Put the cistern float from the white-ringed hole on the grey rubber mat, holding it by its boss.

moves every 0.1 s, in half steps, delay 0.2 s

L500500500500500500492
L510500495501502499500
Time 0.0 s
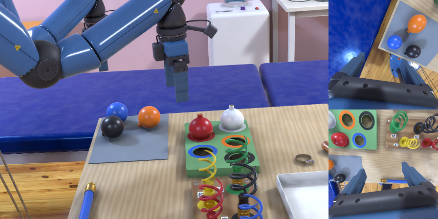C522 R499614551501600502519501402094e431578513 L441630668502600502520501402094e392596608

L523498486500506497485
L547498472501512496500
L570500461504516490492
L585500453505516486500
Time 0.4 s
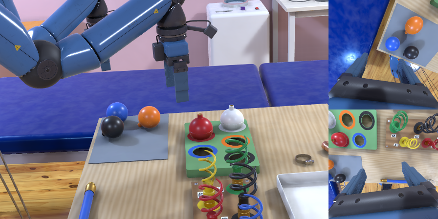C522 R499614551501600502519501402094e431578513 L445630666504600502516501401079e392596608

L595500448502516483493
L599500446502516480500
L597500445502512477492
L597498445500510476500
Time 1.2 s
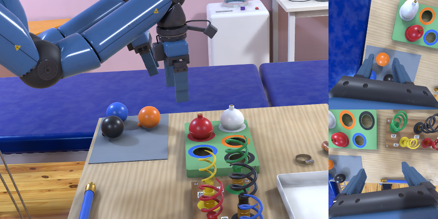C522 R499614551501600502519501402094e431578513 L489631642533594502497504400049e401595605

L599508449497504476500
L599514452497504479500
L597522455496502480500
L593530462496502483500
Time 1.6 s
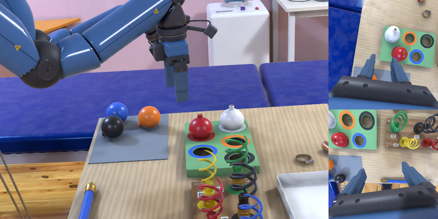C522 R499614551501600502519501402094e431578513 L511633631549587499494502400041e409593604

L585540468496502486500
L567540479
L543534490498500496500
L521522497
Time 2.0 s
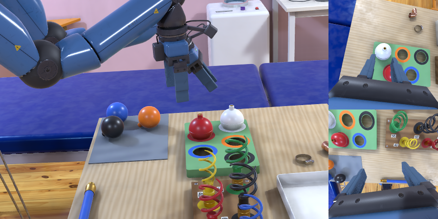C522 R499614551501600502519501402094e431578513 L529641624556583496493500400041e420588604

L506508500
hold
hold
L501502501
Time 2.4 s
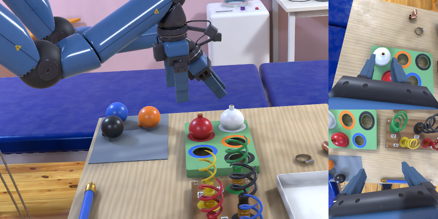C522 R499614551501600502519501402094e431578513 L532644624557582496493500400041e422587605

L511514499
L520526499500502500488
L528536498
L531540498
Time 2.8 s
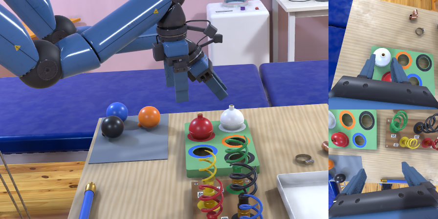C522 R499614551501600502519501402094e431578513 L534646624557582496493500400041e423586605

L525532499
L514520499
L506508500
hold
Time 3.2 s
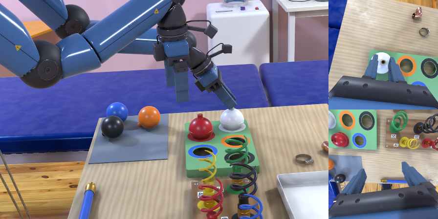C522 R499614551501600502519501402094e431578513 L540655623557582495492500400029e434579607

hold
L500500500500500500471
hold
L500500500
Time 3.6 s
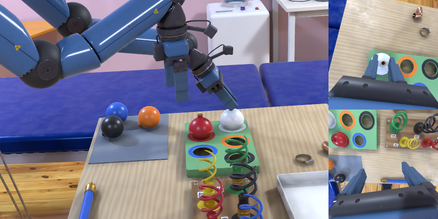C522 R499614551501600502519501402094e431578513 L540655623557582495492500400015e434579607

hold
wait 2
L497482500
L496462499
L489438498
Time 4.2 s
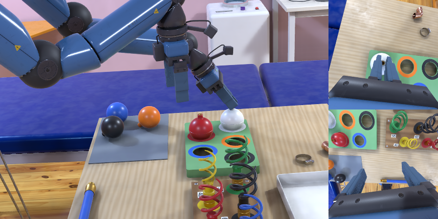C522 R499614551501600502519501402094e431578513 L540655623557582495492500400013e434579607

L476418494
L456414490
L435424485
L415444481
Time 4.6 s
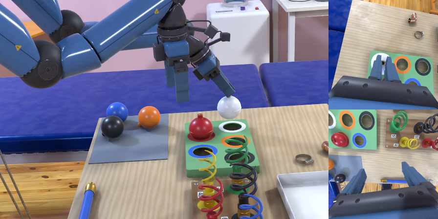C522 R499614551501600502519501402094e431578513 L538642623557582496492500400013e427584605

L404464478500500503500
L398484479
L397496477
L395502476
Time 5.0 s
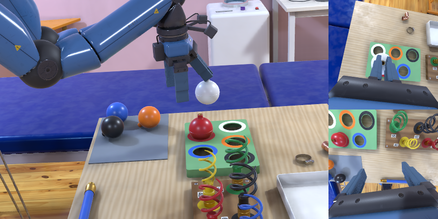C522 R499614551501600502519502402094e431578513 L517628618557582496492500400013e405595600

L395502476500502503500
L394506478
L397514477
L404526478
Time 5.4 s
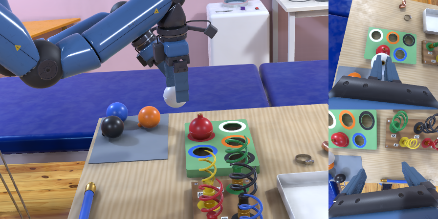C522 R499614551501600502519502402094e431578513 L497628614556583496492500400013e389598596

L418536480
L447540487500500503500
L474536496
L491522498
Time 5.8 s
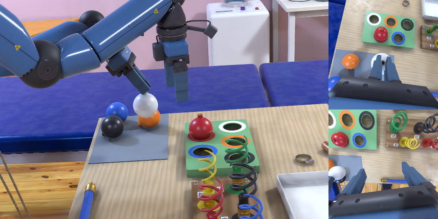C522 R499614551501600502519502402094e431578513 L475635609555583496492500400013e366598589

hold
L500500500
hold
hold
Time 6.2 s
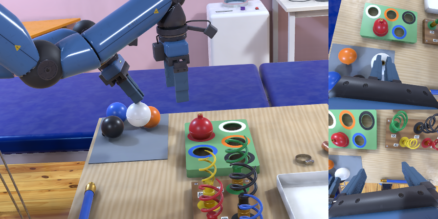C522 R499614551501600502519501402094e431578513 L473638608554584496492500400013e365597589

hold
L500514500
L501532501
L500552500
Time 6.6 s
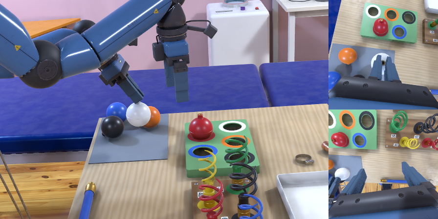C522 R499614551501600502519501402094e431578513 L473639608554584496492500400013e364597589

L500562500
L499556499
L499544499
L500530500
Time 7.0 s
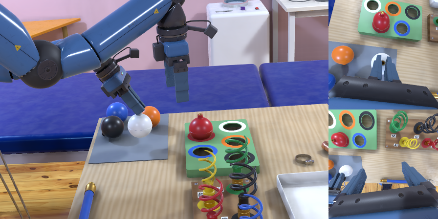C522 R499614551501600502519501402094e431578513 L473651608554584496492500400013e364597589

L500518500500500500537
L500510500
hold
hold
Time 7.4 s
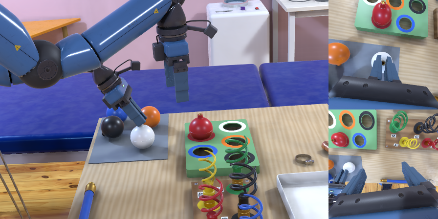C522 R499614551501600502519501402094e431578513 L473657608554584496492500400013e365597589

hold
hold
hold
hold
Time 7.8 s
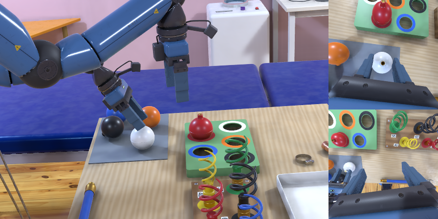C522 R499614551501600502519501402094e431578513 L473657608554584496492500400050e365597589

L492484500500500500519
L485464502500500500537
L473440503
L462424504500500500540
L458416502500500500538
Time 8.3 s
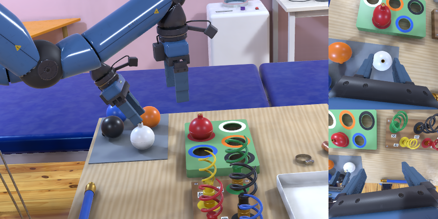C522 R499614551501600502519501402094e431578513 L471651609554584496492500400050e363597588

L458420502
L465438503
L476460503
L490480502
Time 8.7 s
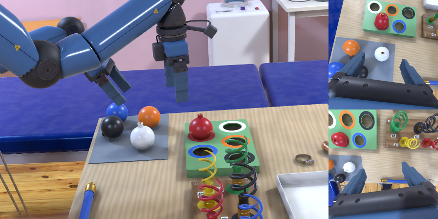C522 R499614551501600502519502402094e431578513 L461633609555584496492500400094e355595584

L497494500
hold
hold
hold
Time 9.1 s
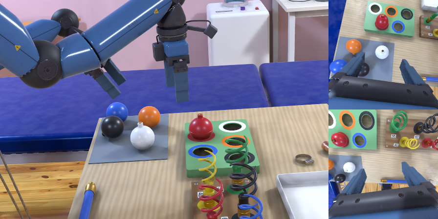C522 R499614551501600502519501402094e431578513 L460630609554584496492500400094e354595583

hold
hold
hold
hold
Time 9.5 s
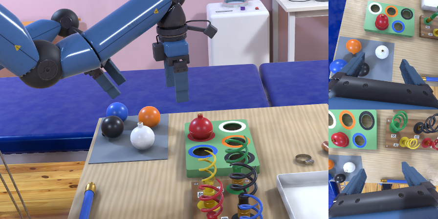C522 R499614551501600502519501402094e431578513 L459630609554584496492500400094e354595583

hold
hold
hold
hold
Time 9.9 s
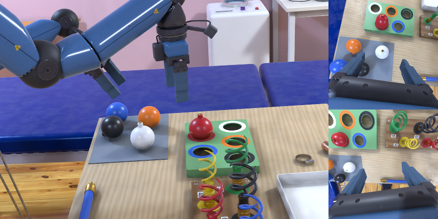C522 R499614551501600502519501402094e431578513 L459630609554584496492500400094e354595583

done
